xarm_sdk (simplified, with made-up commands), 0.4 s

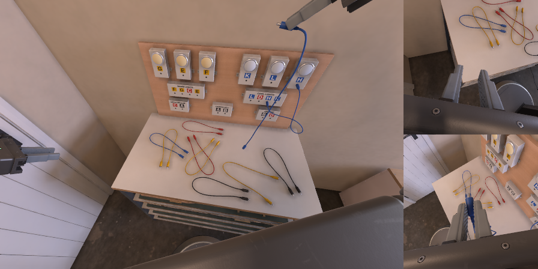R 469 -298 652, 47 52 -71, 75 -67 0, 11. L 488 390 337, 44 -50 -74, -75 -67 0, 25. Base. Head -13 50. Camera 125 -17 746, 63 -14 -77, -22 -98 0
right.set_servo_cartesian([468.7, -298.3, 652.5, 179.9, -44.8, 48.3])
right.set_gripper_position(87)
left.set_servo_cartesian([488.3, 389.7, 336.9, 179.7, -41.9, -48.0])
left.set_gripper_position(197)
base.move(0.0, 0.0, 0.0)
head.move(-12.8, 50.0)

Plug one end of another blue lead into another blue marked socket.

right.set_servo_cartesian([468.5, -298.0, 652.6, 179.9, -44.8, 48.3])
right.set_gripper_position(2)
left.set_servo_cartesian([488.2, 389.8, 336.9, 179.7, -41.9, -48.0])
